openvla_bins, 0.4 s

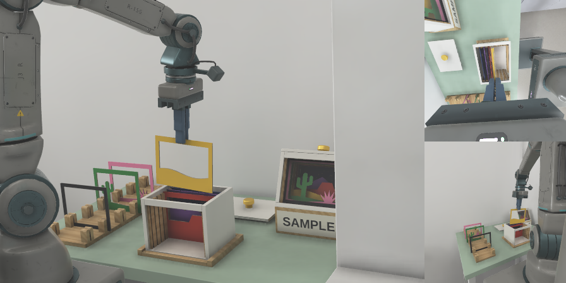R -64 -9 1361, 0 96 26, -46 24 -85, 2. Base. Camera 1420, -7 -97 -23

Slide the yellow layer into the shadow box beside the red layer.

132 136 129 128 128 128 0 128 128 128
